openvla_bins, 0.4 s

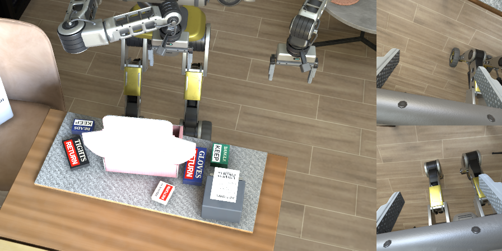R -57 -202 1867, -3 61 79, -100 -8 3, 110. L 316 -150 1803, -3 61 79, -100 -8 3, 110. Base. Camera 1587, 3 -61 -79

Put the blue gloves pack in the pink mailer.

128 128 128 128 128 128 255 128 128 128 128 128 128 255 173 124 95
